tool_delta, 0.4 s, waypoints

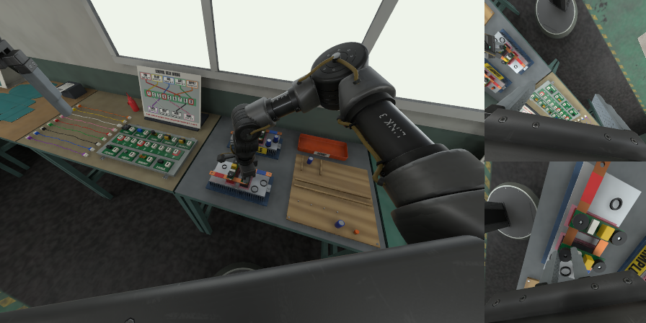R 10 584 370, 0 100 0, -30 0 95, 23. L -366 169 227, 0 100 0, -94 0 -35, 110. Base. Camera 1531, 0 79 61, 100 0 0

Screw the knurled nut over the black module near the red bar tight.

R499501500500500616495 L500500500 B500500500
